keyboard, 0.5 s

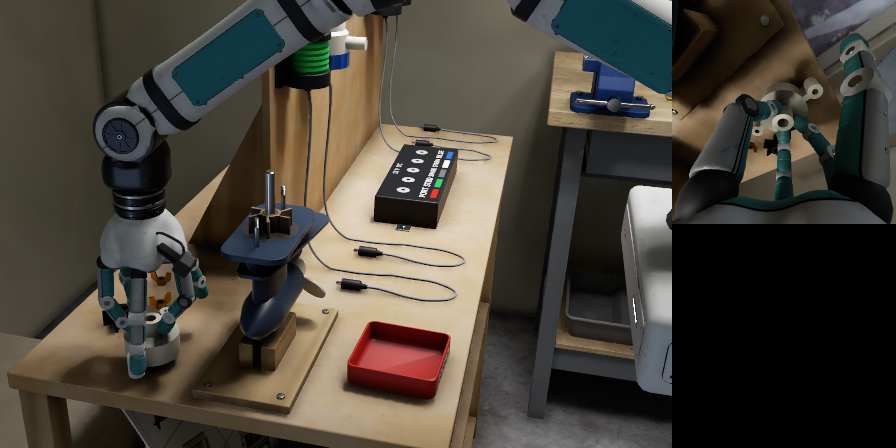R -219 546 888, 0 100 0, -97 0 25, 21, tips 0 -18 147, 91 -29 145, 10 14 147, -11 16 146, -89 -29 145. Base. Camera 606, 1 42 91, 100 -2 0

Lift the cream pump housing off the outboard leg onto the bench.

> f13 x15 index -2 0 0
